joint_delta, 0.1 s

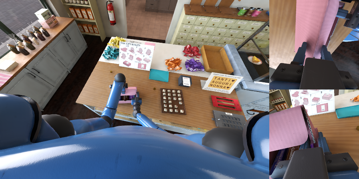R joints -46 -3 70 -99 -41 115, 500 17 110, 97 9 -21, 8 -100 -6, 26. L joints -12 8 102 -2 -105 -71, 490 138 178, 10 1 -100, -99 -14 -10, 44. Torso joints 777. Base. Camera 96 5 925, 48 3 -88, 7 -100 0

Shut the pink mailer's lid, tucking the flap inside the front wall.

R480474534519484482500 L500499500501499502498 B500500500
